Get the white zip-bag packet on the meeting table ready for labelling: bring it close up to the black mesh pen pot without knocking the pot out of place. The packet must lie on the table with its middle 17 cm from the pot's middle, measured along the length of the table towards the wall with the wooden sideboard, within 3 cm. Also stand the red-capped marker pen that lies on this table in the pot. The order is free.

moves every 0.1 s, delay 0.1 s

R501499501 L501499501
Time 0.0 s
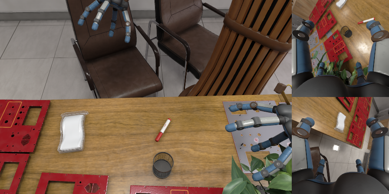C554 R454646442466570437407484533195t500390679i609500679m500609679r391500679e581616490 L575650316423564496495499600195t500610679i610500679m500390679r390500679e666616415

R498499494500501499500 L504498504500501500500
R493500483499501496500 L508497510500502499500
R488500471498502493500 L513496515500503499500
R484501464498503491500 L516495518500504499500
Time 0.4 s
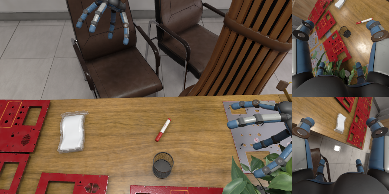C554 R452646436468570436407488534195t500390679i609500679m500609679r391500679e578616490 L577649318424565498497500600195t500610679i610500679m500390679r390500679e667616417

R482501459498504490500 L518494521500505499500
R481500457498504490500 L520493524500506499500
R482500456498504490500 L521493526500506498500
R482500456499504490500 L522492526500506498500
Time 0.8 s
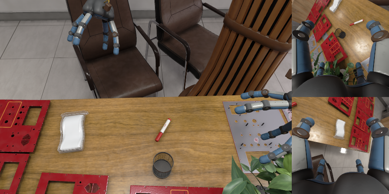C554 R444647418476573436408504539195t500390679i609500679m500609679r391500679e562616488 L585647328425566503504500600195t500610679i610500679m500390679r390500679e670615423

R482500456499505490500 L523493526501507498500
R482500455499505490500 L522493526501507499500
R481500455499504491500 L521493525500506499500
R481500455500504491500 L522493526500506498500e515495513
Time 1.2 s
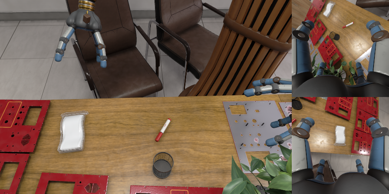C554 R435648399483575436413519545195t500390679i609500679m500609679r391500679e545612484 L595644339428568509513500599195t500610679i610500679m500390679r390500679e674614430

R481500456500505491500 L522493526500507498500e518495511
R481499456500505491500 L521493524500507499500e514495511
R482500456501505491500 L519494522501506499500
R482500456501505491500 L517494520501505499500
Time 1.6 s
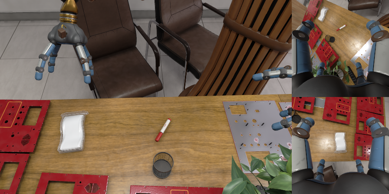C554 R426649379490577437420532551195t500390679i609500679m500609679r391500679e526605475 L604641350431570515522501598195t500610679i610500679m500390679r390500679e681611437

R483500459501505492500 L515495518500504499500e511496508
R485499463501505493500 L514496516500504499500e517495506
R488499469501504494500 L512497513500503499500e515495503
R490498475501503495500 L510497511500503499500e509496502
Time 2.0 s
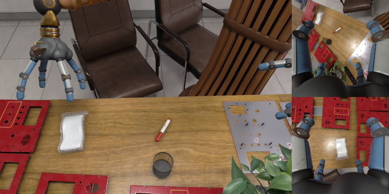C554 R418650362496579439429541557195t500390679i609500679m500609679r391500679e511593462 L610639357433572519528500596195t500610679i610500679m500390679r390500679e687608442

R494498485500502497500 L507498507
R498498494
hold
L501499501
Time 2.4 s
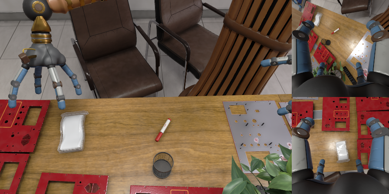C554 R416650356498579439432543559195t500390679i609500679m500609679r391500679e504585456 L612638360434572520530500595195t500610679i610500679m500390679r390500679e689607443

hold
hold
R502499501
L502500501
hold
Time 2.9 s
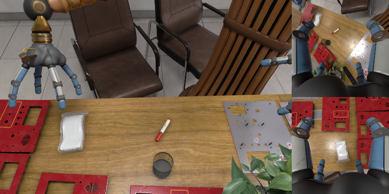C554 R416650356498579439431543559195t500390679i609500679m500609679r391500679e504585456 L612638360434572521530500595195t500610679i610500679m500390679r390500679e689607443

hold
hold
R501500501 L501501501
R501504501e497504501 L501505500e499507497
R501510501e497511501 L501511500e499514497
